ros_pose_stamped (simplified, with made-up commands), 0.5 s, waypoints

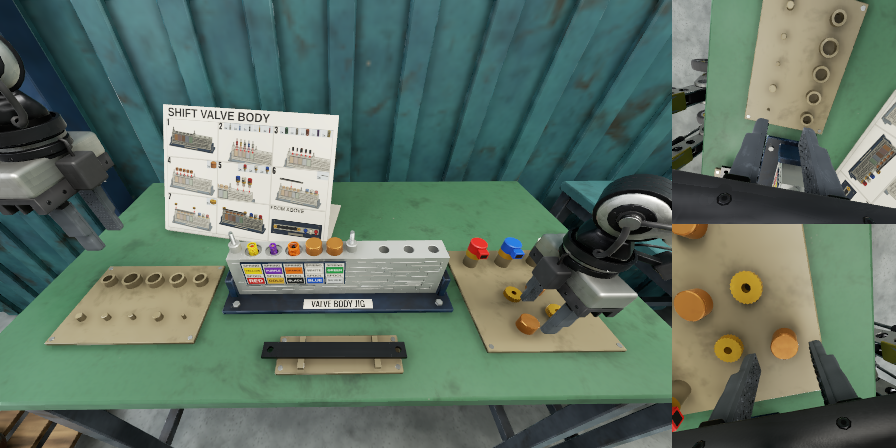R 312 -373 61, 0 0 -100, -99 12 0, 47. L 436 275 201, 1 0 -100, 99 -12 1, 30. Base. Head -8 40. Camera 124 -12 441, 76 -10 -64, -13 -99 0
right_pose: {position: {x: 0.3122, y: -0.3729, z: 0.0609}, orientation: {x: -0.662, y: 0.750, z: 0.001, w: 0.003}}
right_gripper: {position: 0.0471}
left_pose: {position: {x: 0.4362, y: 0.2750, z: 0.2005}, orientation: {x: 0.750, y: 0.662, z: 0.003, w: 0.002}}
left_gripper: {position: 0.0305}
base: {forward: 0.0000, left: 0.0000, turn_left: 0.000}
head: {pan: -0.135, tilt: 0.696}

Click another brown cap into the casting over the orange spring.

right_pose: {position: {x: 0.3121, y: -0.3730, z: 0.0302}, orientation: {x: -0.662, y: 0.750, z: -0.003, w: -0.001}}
left_pose: {position: {x: 0.4363, y: 0.2753, z: 0.2002}, orientation: {x: 0.750, y: 0.662, z: 0.003, w: 0.003}}
